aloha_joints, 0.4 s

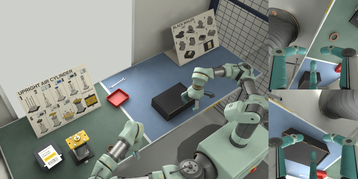R joints 79 45 -72 125 -137 129 123, 403 -191 136, 0 0 -100, -1 100 0, 60, tips 0 -38 140, 33 19 139, -33 19 140. L joints 75 65 -68 139 -134 115 88, 365 270 137, 16 -6 -99, 58 82 4, 42, tips 0 29 134, 25 -14 133, -25 -14 133. Torso joints 332. Base. Camera -162 648 1318, 54 -40 -75, -58 -81 2
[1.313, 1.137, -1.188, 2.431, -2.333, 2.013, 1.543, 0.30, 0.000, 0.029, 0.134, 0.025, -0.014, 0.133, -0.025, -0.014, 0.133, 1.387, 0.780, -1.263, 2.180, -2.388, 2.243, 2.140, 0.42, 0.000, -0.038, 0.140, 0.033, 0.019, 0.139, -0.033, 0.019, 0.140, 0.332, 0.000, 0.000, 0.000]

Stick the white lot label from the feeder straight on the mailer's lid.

[1.175, 1.606, -1.213, 2.397, -2.150, 1.411, 0.589, 0.24, 0.000, 0.026, 0.132, 0.022, -0.013, 0.132, -0.022, -0.013, 0.132, 1.387, 0.778, -1.265, 2.176, -2.388, 2.242, 2.138, 0.42, 0.000, -0.038, 0.140, 0.033, 0.019, 0.139, -0.033, 0.019, 0.140, 0.332, 0.000, 0.000, 0.000]
